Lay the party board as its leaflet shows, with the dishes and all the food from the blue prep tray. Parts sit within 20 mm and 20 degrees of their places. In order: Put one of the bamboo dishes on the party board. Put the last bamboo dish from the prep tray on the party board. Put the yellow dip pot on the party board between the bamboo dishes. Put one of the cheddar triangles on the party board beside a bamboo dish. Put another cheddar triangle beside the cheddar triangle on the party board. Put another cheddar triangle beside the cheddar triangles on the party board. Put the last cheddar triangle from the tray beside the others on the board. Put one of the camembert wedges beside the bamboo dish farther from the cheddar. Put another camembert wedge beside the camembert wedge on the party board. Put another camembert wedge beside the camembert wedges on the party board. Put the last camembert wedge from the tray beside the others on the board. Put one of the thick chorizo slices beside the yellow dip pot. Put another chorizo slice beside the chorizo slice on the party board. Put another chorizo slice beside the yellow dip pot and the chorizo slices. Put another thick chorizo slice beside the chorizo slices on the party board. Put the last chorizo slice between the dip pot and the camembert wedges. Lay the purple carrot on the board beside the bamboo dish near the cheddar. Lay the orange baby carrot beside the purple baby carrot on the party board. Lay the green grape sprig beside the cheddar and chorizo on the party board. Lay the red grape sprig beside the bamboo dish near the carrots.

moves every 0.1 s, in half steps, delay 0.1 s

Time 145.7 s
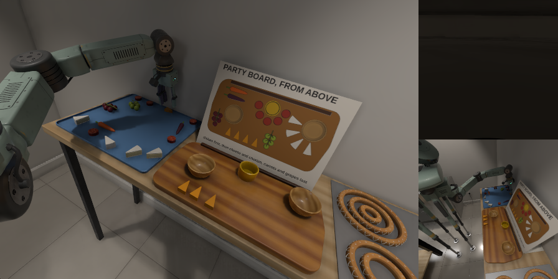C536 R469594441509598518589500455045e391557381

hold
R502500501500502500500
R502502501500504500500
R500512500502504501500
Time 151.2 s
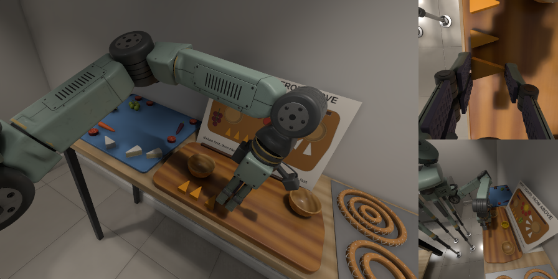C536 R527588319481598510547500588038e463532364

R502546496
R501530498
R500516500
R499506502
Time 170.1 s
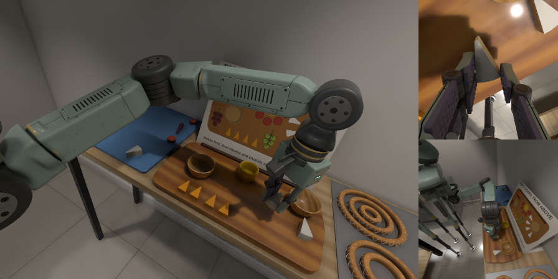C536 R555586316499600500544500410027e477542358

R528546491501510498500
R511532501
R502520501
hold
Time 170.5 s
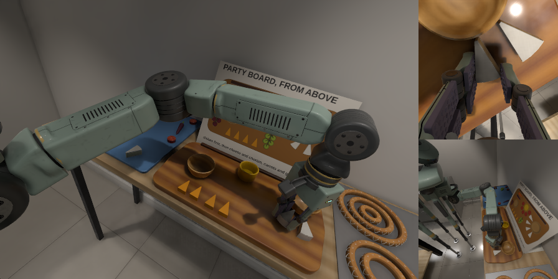C536 R563596313499600500536501407027e483548354

hold
hold
R501502503500500500515
R501502503500500500506
hold
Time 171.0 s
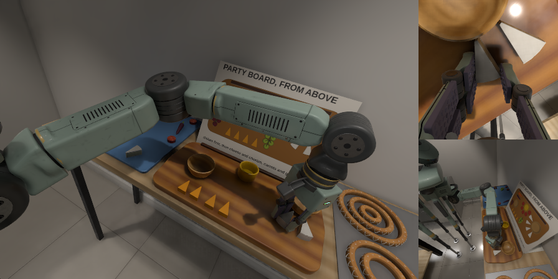C536 R563596313500600500536500407029e483548354

hold
R498498499
R500492500
R500484500
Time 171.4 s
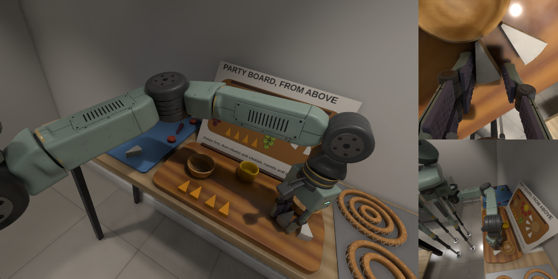C536 R562596313500600500536500407033e483548354

R498468499
R492454503500498500500
R471456515500494500500
R450468527500490500500
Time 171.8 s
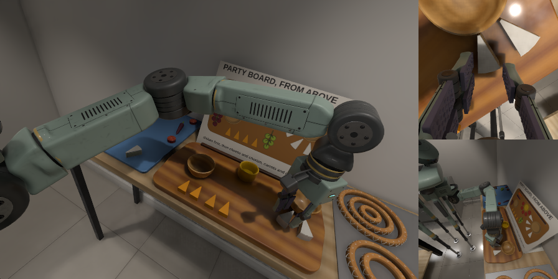C536 R561588314500600500537500407033e481544355

R427484539500486500500
R413494545500484500508e418484563
R404500550499482502500
R405500548499482502500
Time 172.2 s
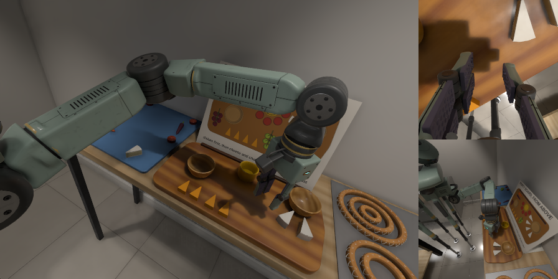C536 R547585321501600501545500411033e469541364

R404500550499482502500
R404500550499482502500
R405500548499482502500
R405500548499482502500
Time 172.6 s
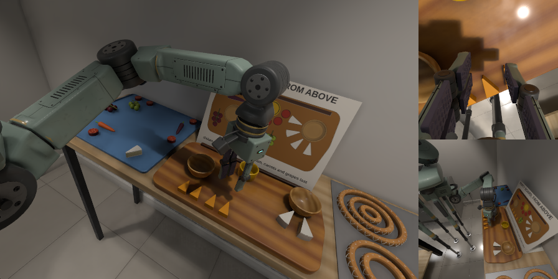C536 R526585332501600500557500418041e448540375

R406500549499482502500
R406500551499482502500
R406500549499482502500
R405500548499482502500
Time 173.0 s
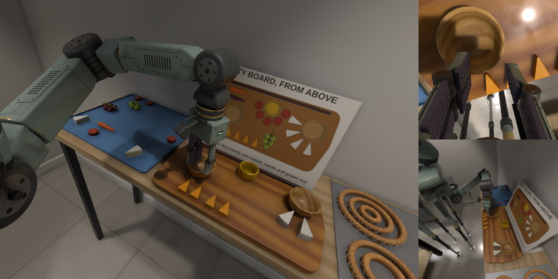C536 R505585342501600500568499426041e424541381

R402502549498482504500
R404502550501482503500e391514489
R406500551501482503500e388508479
R406498549499484502500e385490462
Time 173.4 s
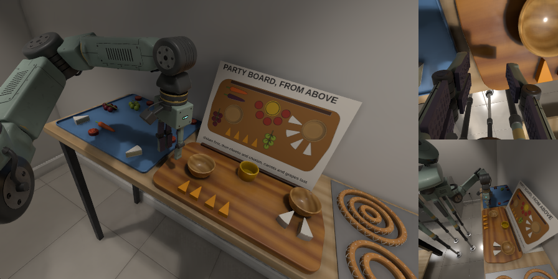C536 R481585354501600501578500438041e394546379

R407502547499482502500e389494455
R413508545499484502500e404514460
R436522534499488502500e429516467
R459534523501492503500e449494467
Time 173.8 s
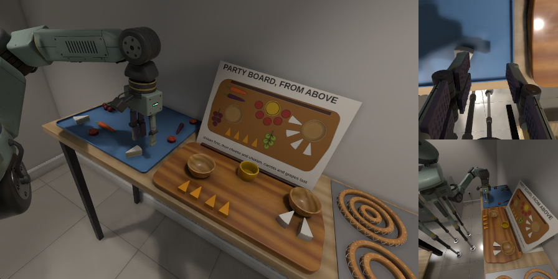C536 R464586363501600500585499447041e376546372

R480536510e473488478
R494530504
R500518500500500500500
hold
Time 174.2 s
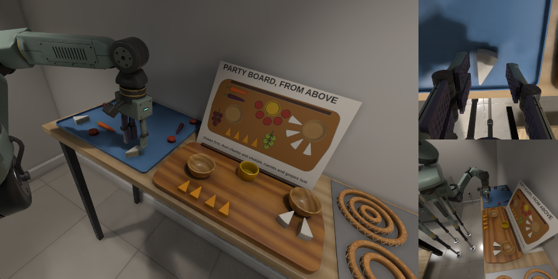C536 R458594366500600500587500450041e369546368

R500500500
hold
hold
R500500500500496500500
R497502501500494500500
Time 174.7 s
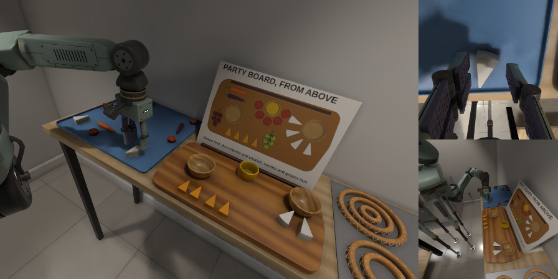C536 R458594366500600500587500450041e369547368

R497510501500494500500
R497520501500494500500
R500530500
R500534500
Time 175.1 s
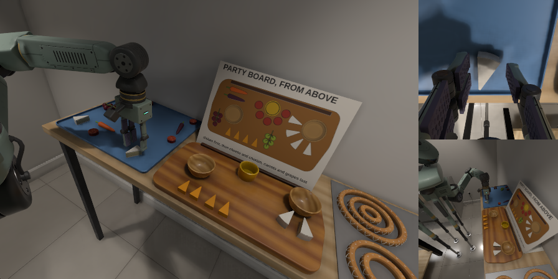C536 R457596366500600500589500454041e368547367

R500528500
R500516500
hold
hold
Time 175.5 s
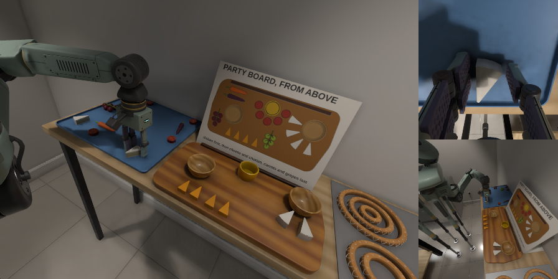C536 R457602366500600500589500454041e368550368

R500500500500500500480
hold
hold
hold
